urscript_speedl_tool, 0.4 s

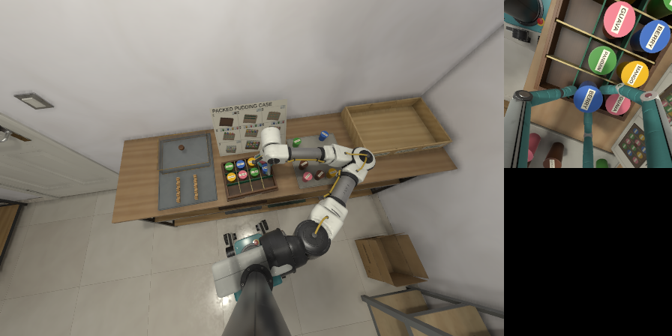R 77 886 382, 1 100 0, -9 0 100, 44, tips 0 -28 199, 25 15 199, -24 14 199. Base. Camera 982, 0 92 39, 100 0 0

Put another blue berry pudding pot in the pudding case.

speedl(in_tool([-0.001, 0.002, 0.039, 0.00, 0.00, 0.00]), a=5)
rq_move(213)
set_thumb([0.000, 0.000, 0.000])
set_index([0.000, 0.000, 0.000])
set_middle([0.000, 0.000, 0.000])
set_base([0.000, 0.000, 0.000])
